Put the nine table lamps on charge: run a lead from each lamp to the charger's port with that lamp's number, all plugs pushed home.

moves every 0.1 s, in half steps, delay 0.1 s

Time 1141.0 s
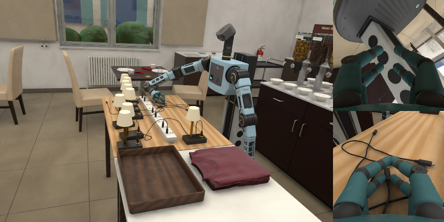C521 R505658721568533434430500428000t519499631i519508633m481510629r481488630e534604767 L647748636488563577422447532017t519517631i519483631m481484631r481517631e640638597

hold
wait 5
R502502500t500525483i500461470m500468478r500535477
R502506500t500522486i500465475m500472482r500531481
Rt500514491i500473483m500479488r500524487
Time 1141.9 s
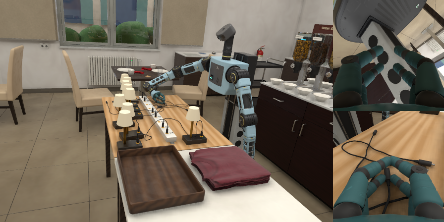C521 R505659721568533434430500428000t519499631i519508633m481510630r481487631e534605767 L647748636488563577422447532017t519517631i519483631m481484631r481517631e640638597

Rt500499497i500492493m500493497r500510496
Rt500488500i500506498m500504501r500499500
Rt500488500i500508499m500505501r500497500
Rt500491501m500505501
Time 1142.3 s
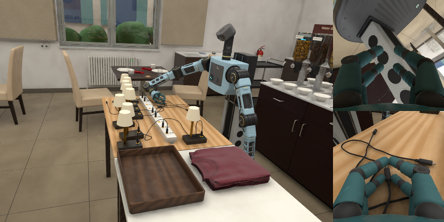C521 R505659721568533434430500428006t519489631i519511630m481513630r481486631e534605766 L647748636488563577422447532017t519517631i519483631m481484631r481517631e640638597

hold
Rm500503501
hold
hold
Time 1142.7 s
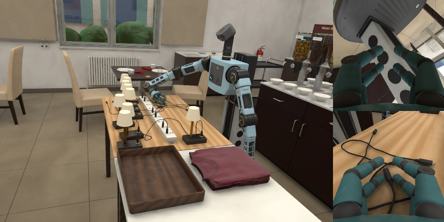C521 R505659721568533434430500428014t519485631i519515631m481516631r481484631e534605766 L647748636488563577422447532017t519517631i519483631m481484631r481517631e640638597

R502500500
R502502498
R502504498
Rm500500501
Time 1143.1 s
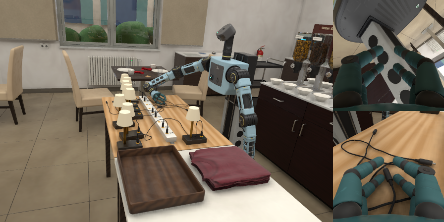C521 R505659721568532434430500428014t519485631i519515631m481516631r481484631e534605766 L647748636488563577422447532017t519517631i519483631m481484631r481517631e640638597

hold
hold
Rt500505500i500496500m500495500r500504501
Rm500494499
Rt500505500i500496500m500493499r500505500
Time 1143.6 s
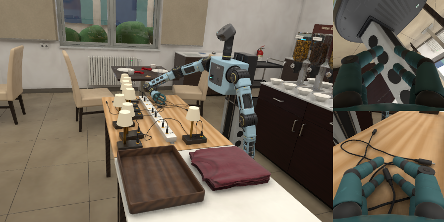C521 R505659721567532434430500429012t519486631i519515631m481516632r481484631e534605766 L647748636488563577422447532017t519517631i519483631m481484631r481517631e640638597

Rt500505500i500496500m500493499r500506499
Rt500505500i500496500m500499499r500502499
Rt500505500i500496500
Rt500505500i500496500
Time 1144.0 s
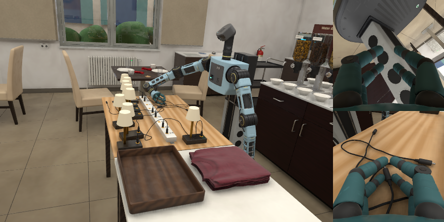C521 R505659721568533434430500428000t519494631i519509631m481513632r481485632e534605766 L647748636488563577422447532017t519517631i519483631m481484631r481517631e640638597

Rt500505500i500495500r500501500
Rt500505500
Ri500493499
Ri500492499
Rt500505498i500495498m500498500r500502500
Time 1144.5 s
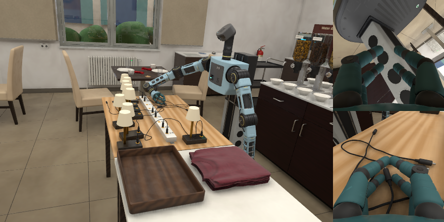C521 R505659721568532434430500428000t519496633i519508633m481513631r481485631e534605766 L647748636488563577422447532017t519517631i519483631m481484631r481517631e640638597

Rt500508496i500490495m500493498r500508498
Rt500511494i500485492m500488495r500513495
Rt500512494i500483491m500486494r500515494
hold
hold
